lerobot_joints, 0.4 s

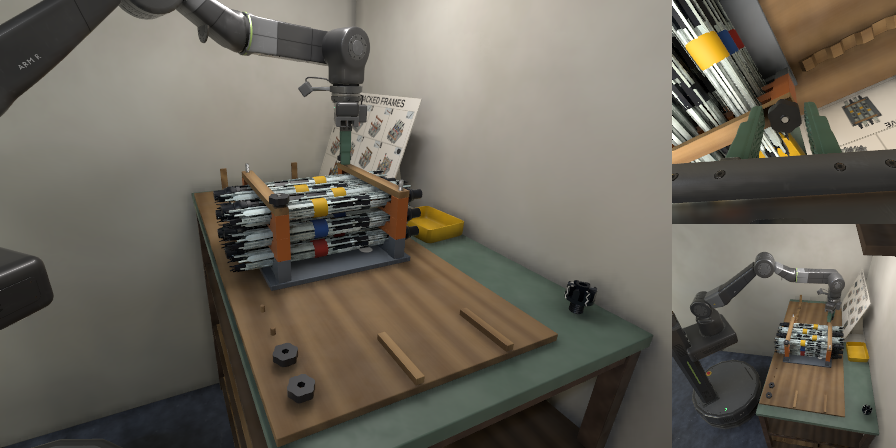R joints 32 67 28 0 85 -146, 648 -442 168, 0 0 -100, 91 41 0, 39. Torso joints 443. Base. Camera -151 -734 343, 87 34 -37, 37 -93 1
{"j1.pos": 31.9, "j2.pos": 67.1, "j3.pos": 28.3, "j4.pos": 0.1, "j5.pos": 84.5, "j6.pos": -146.0, "grip.pos": 35, "t1.pos": 443.1, "forward.pos": 0.0, "left.pos": 0.0, "turn_left.pos": 0.0}

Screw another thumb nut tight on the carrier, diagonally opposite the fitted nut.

{"j1.pos": 31.9, "j2.pos": 67.1, "j3.pos": 28.3, "j4.pos": 0.1, "j5.pos": 84.6, "j6.pos": -148.9, "grip.pos": 0, "t1.pos": 443.2, "forward.pos": 0.0, "left.pos": 0.1, "turn_left.pos": 0.0}
